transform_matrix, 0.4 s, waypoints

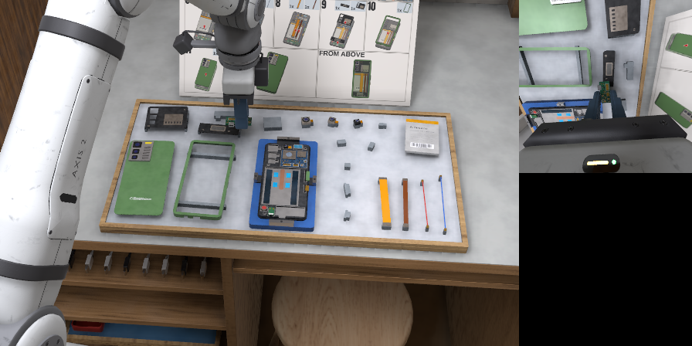R 639 -123 65, 0 0 -100, 99 16 0, 18. Base. Camera -281 -346 912, 68 14 -72, 19 -98 -1
matrix: -0.160 0.987 0.005 0.639 0.987 0.160 -0.005 -0.123 -0.005 0.004 -1.000 0.065; gripper: 0.018
base: 0.000 0.000 0.000

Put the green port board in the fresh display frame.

matrix: -0.127 0.992 0.001 0.523 0.992 0.127 -0.001 -0.206 -0.001 0.000 -1.000 0.066; gripper: 0.000
